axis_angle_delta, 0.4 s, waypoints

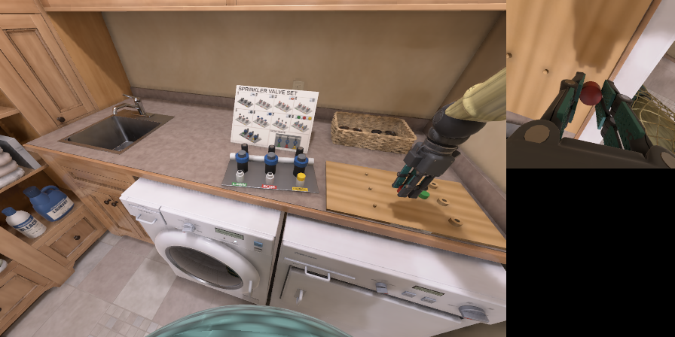R 584 -434 135, 0 0 -100, -100 4 0, 28. Base. Camera 135 8 559, 76 7 -65, 10 -100 0

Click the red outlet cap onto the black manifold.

position: 3.3 12.1 1.3; rotation: 0.02 0.01 1.00 25.9; gripper: 0.0
base: 0.0 0.0 0.0
